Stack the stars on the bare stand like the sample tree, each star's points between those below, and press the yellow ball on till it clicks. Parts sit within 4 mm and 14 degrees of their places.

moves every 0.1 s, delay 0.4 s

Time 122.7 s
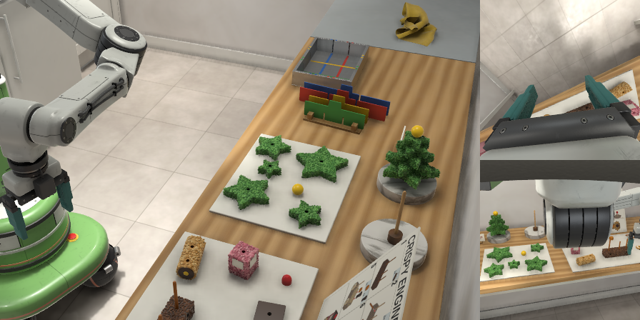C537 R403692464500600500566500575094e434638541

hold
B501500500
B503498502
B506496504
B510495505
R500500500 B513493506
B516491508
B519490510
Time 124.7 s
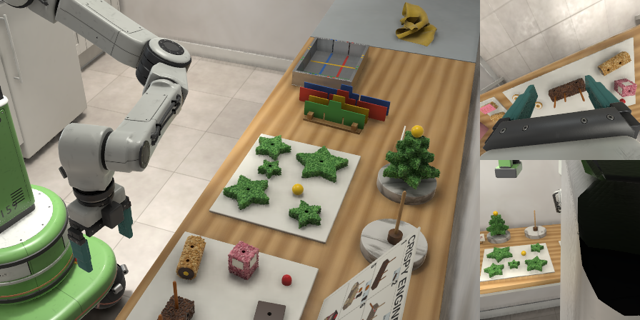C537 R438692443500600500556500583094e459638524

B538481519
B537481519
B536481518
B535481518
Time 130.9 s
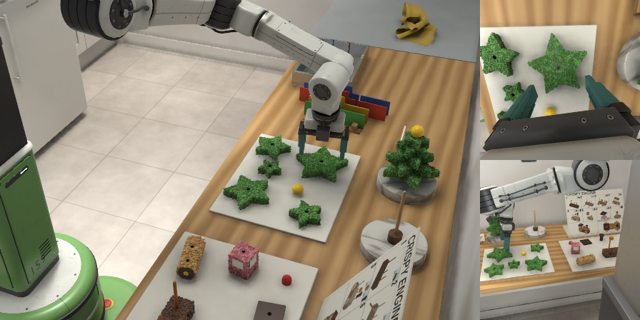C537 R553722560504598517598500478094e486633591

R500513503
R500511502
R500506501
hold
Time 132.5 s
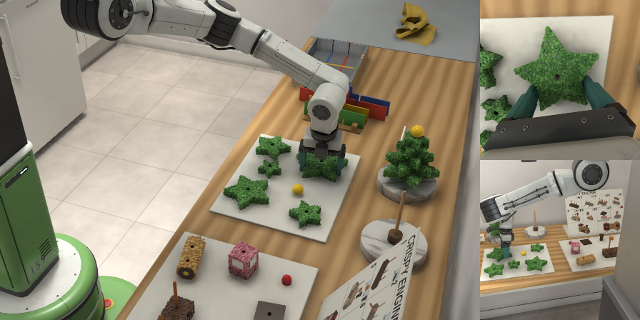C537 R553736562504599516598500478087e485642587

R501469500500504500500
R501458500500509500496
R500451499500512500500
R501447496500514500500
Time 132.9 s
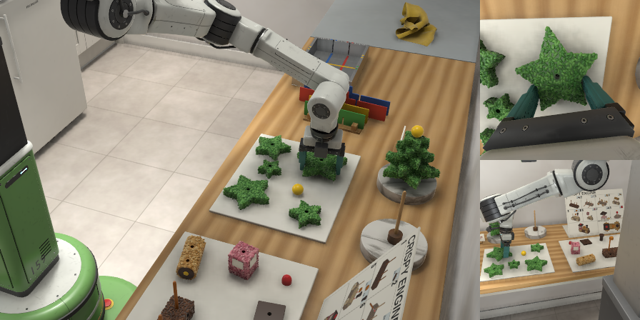C537 R553734562504599517598500478084e485641588

R502447490500515500506e500467510
R503450483500515500500e506468504
R504456472500515501500e509481498
R506461464500516501500e513492492
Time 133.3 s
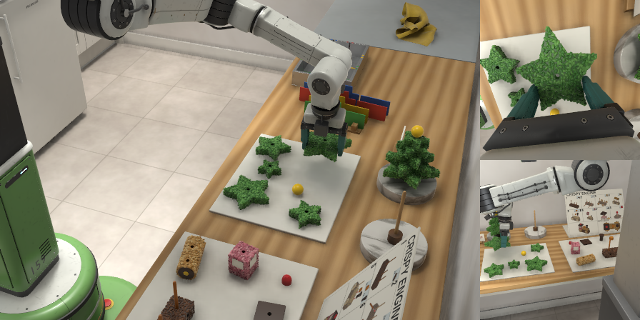C537 R553716561506598516594500465083e484631593

R507471457500516500500
R508479451500515500500e522501482
R508488448500515500500e524510477
R508495447500515500500
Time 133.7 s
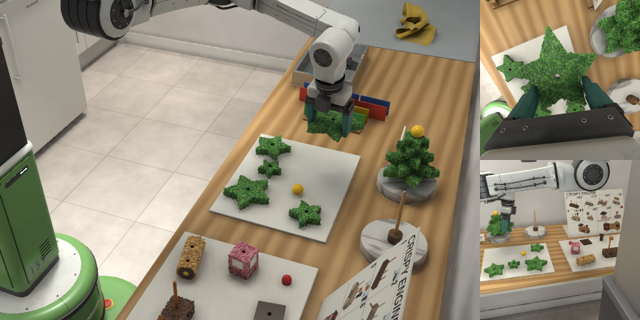C537 R555696552509599514583500445083e486619595

R508498446500515500500
R507499447500514500500
R507500451499510500500
R506500459499505499500
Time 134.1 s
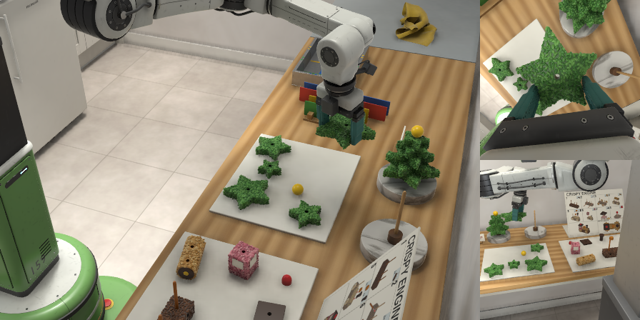C537 R558688532512599512568500427083e495620588

R504499470500502499500
R503499481
R501499491
hold
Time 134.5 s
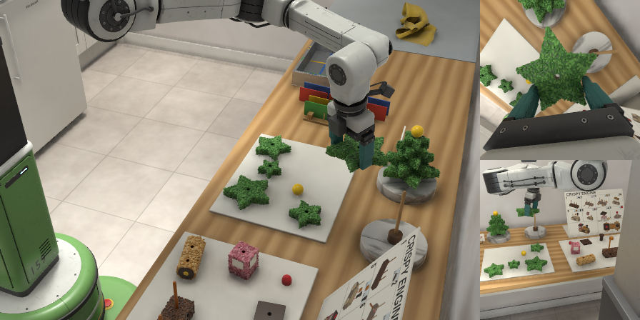C537 R561688510514599509555500416083e506621574

hold
R500500500
R501500499
R507500495
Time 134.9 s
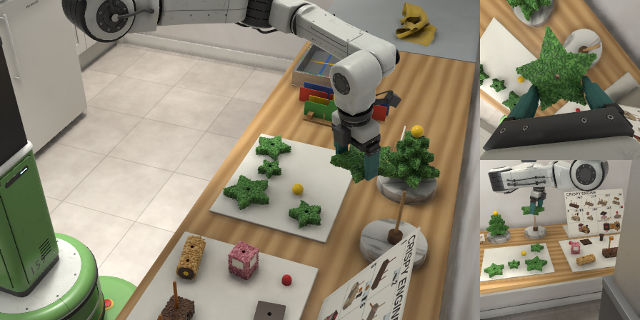C537 R562688503515599509554500416083e510622568

R516499489e509496485
R528499481e515495473
R536500476e519496462
R537504475
R533508477
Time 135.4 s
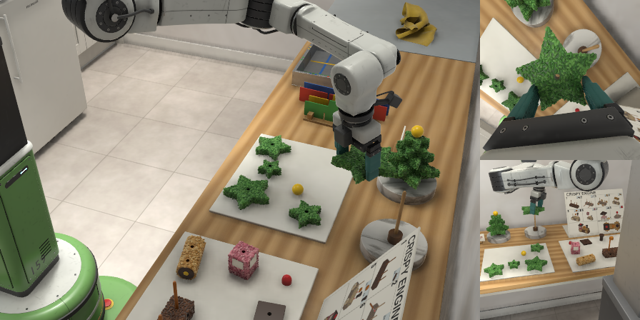C537 R563688502515599509554500416083e511622566

R521512485
R510513494
R503508499
hold
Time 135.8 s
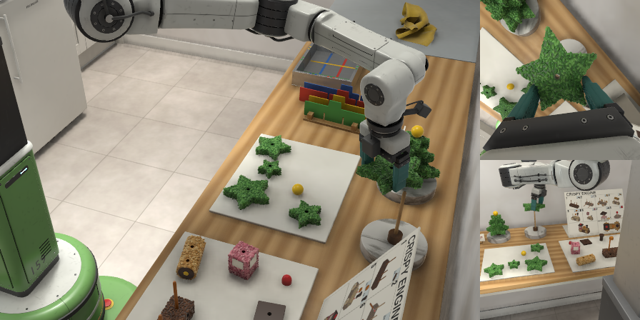C537 R576689493514599509554500416083e518621552

hold
hold
hold
hold
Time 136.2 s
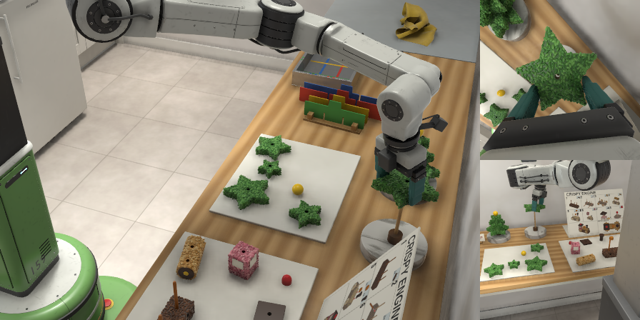C537 R582694489514599509554500416083e519623544

R500500500
R500502501
R500504500
R499505500
R499506500
R500506500
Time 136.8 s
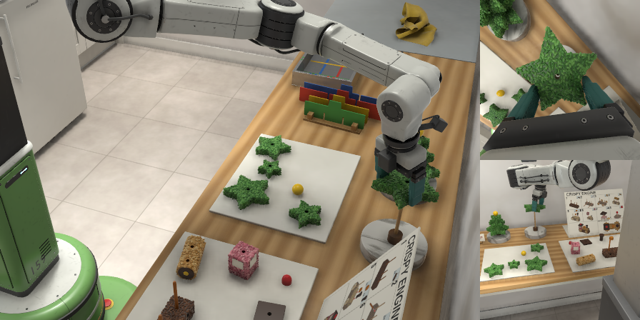C537 R582694489515599509554500416083e519623544

R500504500
hold
hold
hold
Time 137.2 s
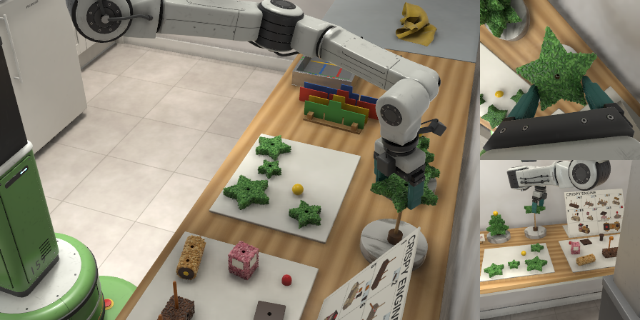C537 R582696489515599509554500416083e519625544

R500506500
R500513500
R500523500
R500529500
R500535500
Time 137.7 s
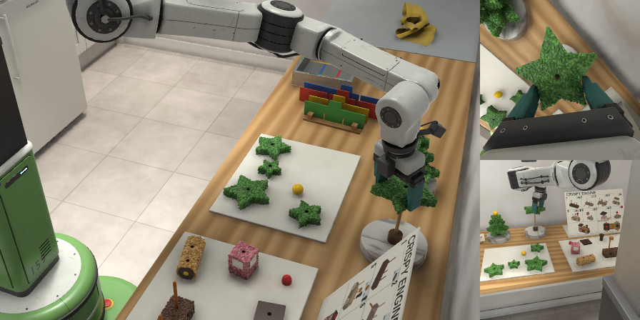C537 R582697489515599509554500416083e519625544

R500536500e497516490
R500536500e497515489
R500533500e497515489
R500525501
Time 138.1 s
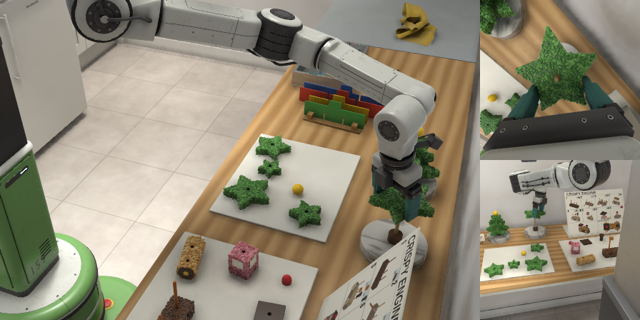C537 R582706489514599509554500416083e518630542

R500515500
R500506500
R500502500
hold
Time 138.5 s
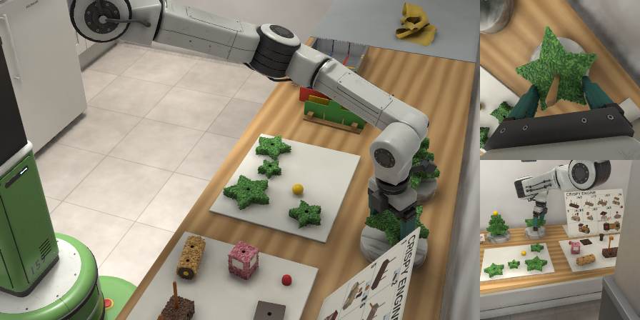C537 R582722489514599509554500416083e517637537

hold
R500499500500500500511
hold
hold
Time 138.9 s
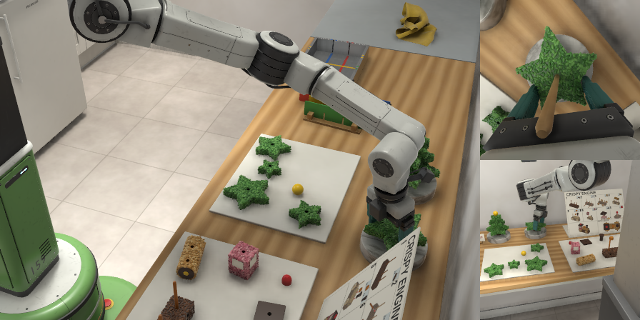C537 R582726489515599509554500416083e516640536

hold
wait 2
R499499500
R499491500
R500480500
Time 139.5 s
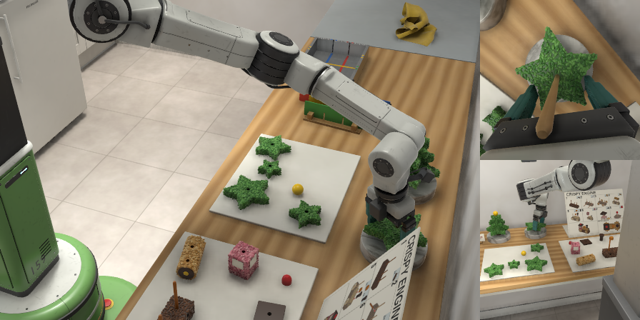C537 R582726489514599509554500416094e516639536

R500465500
R500453500
R499446501e506471515
R496446502e505471515
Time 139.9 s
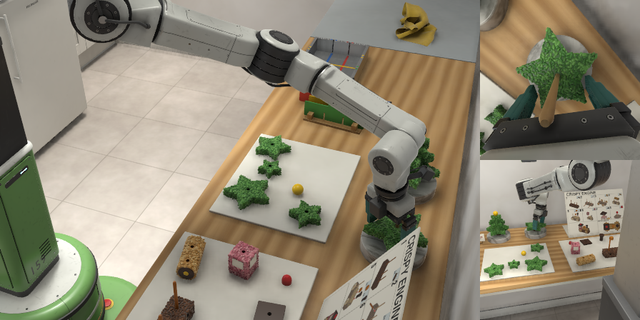C537 R582723489515599509554500416094e516639536

R486450507e500474524
R474458513e494479533
R462473520500499501500e487488541
R454488524e481496545
